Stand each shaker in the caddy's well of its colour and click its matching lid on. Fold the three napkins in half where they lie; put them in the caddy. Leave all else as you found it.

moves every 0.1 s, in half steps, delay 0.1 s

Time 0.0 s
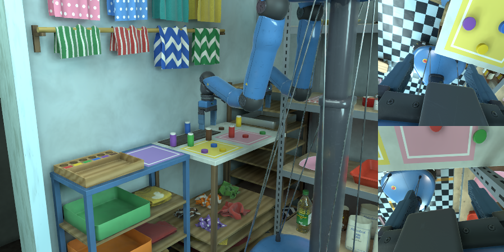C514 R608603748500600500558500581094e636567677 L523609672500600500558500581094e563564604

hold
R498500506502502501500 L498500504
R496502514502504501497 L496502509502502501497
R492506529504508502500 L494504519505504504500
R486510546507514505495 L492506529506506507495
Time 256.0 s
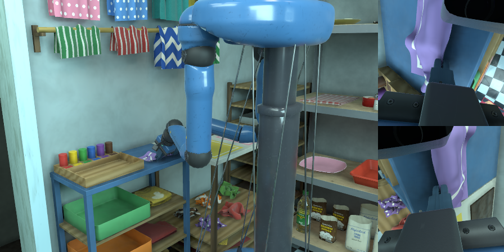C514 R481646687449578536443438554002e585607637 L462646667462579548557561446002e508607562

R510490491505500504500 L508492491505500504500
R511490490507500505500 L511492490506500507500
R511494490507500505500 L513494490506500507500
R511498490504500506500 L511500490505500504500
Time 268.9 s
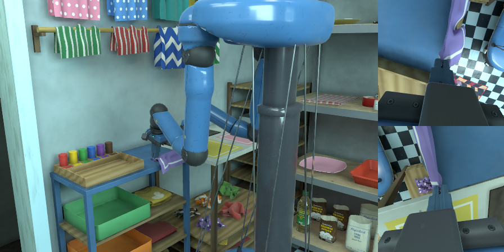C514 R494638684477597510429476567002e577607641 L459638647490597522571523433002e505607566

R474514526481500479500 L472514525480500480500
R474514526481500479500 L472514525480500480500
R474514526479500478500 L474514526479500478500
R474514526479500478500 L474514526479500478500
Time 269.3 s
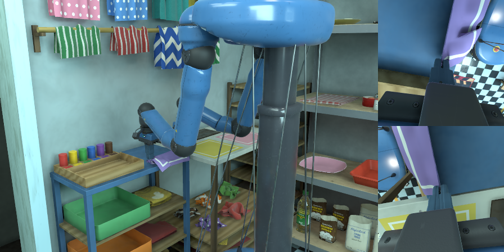C514 R488641690493600495427499569002e560603652 L453641652505600506573501431002e494603582

R474514526479500478500 L472512525479500478500
R474512526481500479500 L472512525480500480500
R476510525482500481500 L475512522482500481500
R480508520485500485500 L479510517485500485500
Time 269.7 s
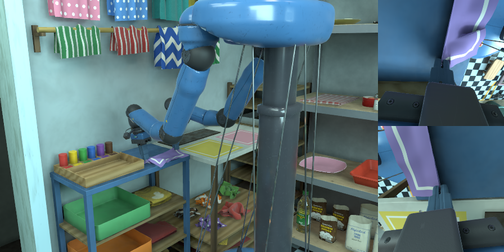C514 R482645696510597479429522567002e545595663 L447644658522597491571477433002e482595597

R487506514490500489500 L486506511489500491500
R494502508494500493500 L493502506493500495500
L497498503497500497500
R500498500 L500498500
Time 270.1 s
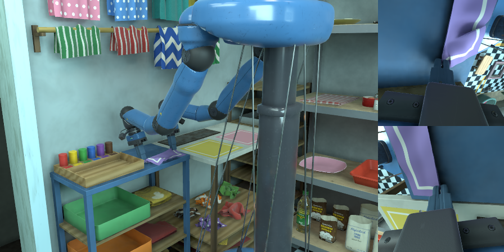C514 R480646698518594471431533565002e536587670 L444646661530594483569467435002e475587606

hold
R500500500
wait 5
R501500498 L501500498
R503502499 L501502498
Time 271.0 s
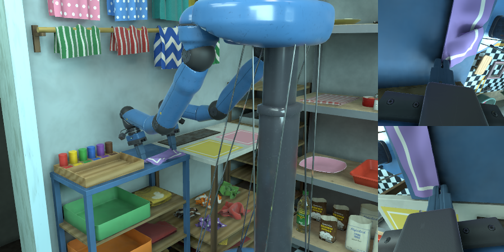C514 R480646698518594472431532565002e536587670 L444646661530594483568467435002e474587606

R504504495 L504506495
R508506492500502500500 L507506494501500503500
R511506490 L510506491
R511504490 L511504490502500501500
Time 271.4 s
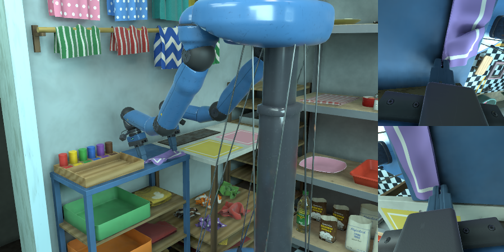C514 R481647697517594472432532565002e537588669 L445647660529594484569468435002e475588605

R511502490502500501500 L511502490502500501500
R514502489504500502500 L512502488503500503500
R514500489503500503500 L511500490
R512500488 L511500490501500503500
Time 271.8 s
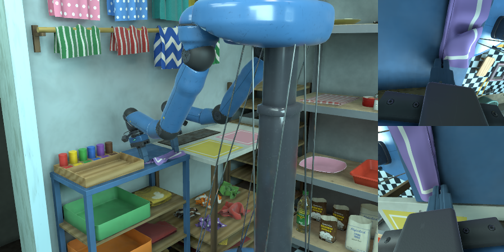C514 R483647695516595473431530566002e540591667 L448648657527595486569470434002e479592601

R511502490502500501500 L509500489501500503500
R510502491502500501500 L508500491501500503500
R507500494502500501500 L504500495
L503500497502500501500
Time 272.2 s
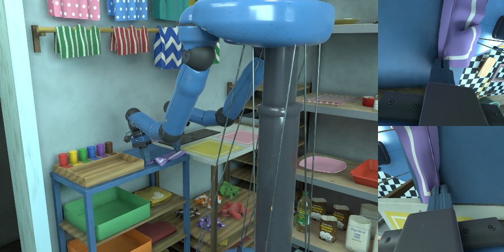C514 R485647693514596474431528566002e543594664 L450647655526596487570472434002e481594598

hold
hold
hold
hold
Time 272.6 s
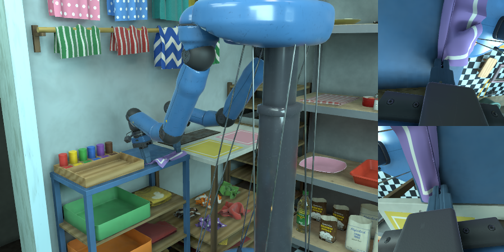C514 R485647692514596475431528566002e544595664 L450648655526596488570473434002e482595597

hold
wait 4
L501500498
hold
hold
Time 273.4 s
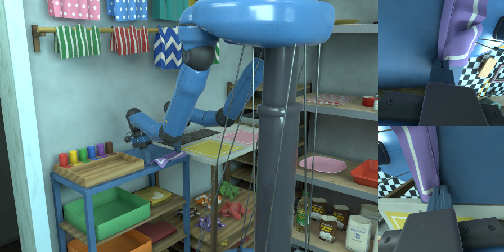C514 R485647692514596475431528566002e544595664 L450648655526596488570473434002e482595597

hold
hold
R503496497503500503500 L501496498501500503500
R507492494506500507500 L504490495504500506500
R510484491509500510500 L508482491509500510500
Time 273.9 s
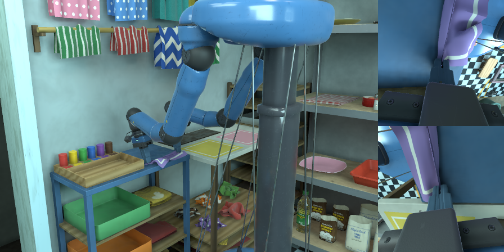C514 R486647692513596476430526567002e545595663 L451647655524596489570475434002e482595597

R512474488512498512500 L513474486512500512500
R515468485515498515500 L515468485515500515500
R518466484516500518500 L518466484516500518500
R521464483518500519500 L519464482516500518500
